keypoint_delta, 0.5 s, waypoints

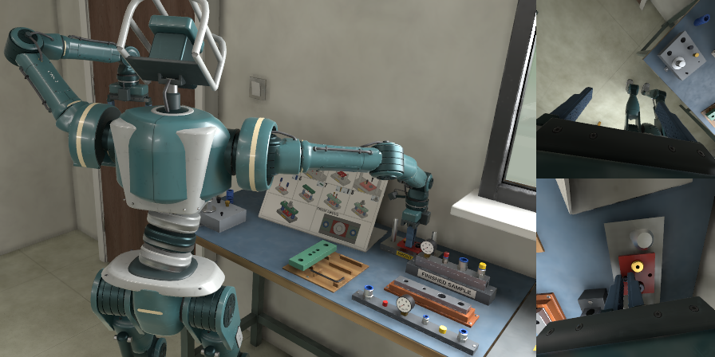R 484 747 1453, -1 100 0, 55 1 84, 9. L -421 437 1606, 0 100 0, 98 0 -18, 110. Base. Camera 1597, 2 36 93, 100 -5 0

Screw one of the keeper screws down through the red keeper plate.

R500500500492500529508500470 L500500500 B500500500
